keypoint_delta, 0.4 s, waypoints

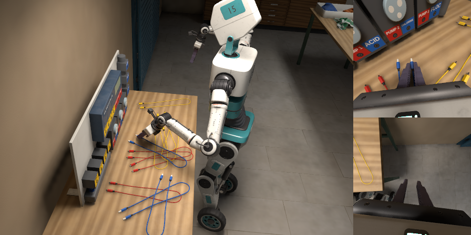R 179 1083 2197, -24 97 6, 26 0 97, 32. L -144 1244 1487, -54 77 34, 54 0 84, 12. Base. Camera 1274, 3 59 80, 100 -6 0

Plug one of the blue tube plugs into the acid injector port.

R500500500 L519379601480500469498499486 B500500500
